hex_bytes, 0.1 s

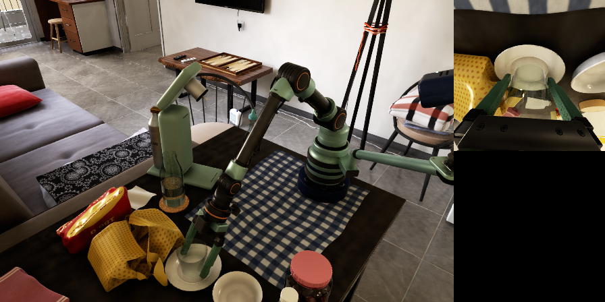R -84 708 549, -39 86 -32, 63 0 -77, 80. Camera 743, 0 55 84, 100 0 0

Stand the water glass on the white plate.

800800800800800800000
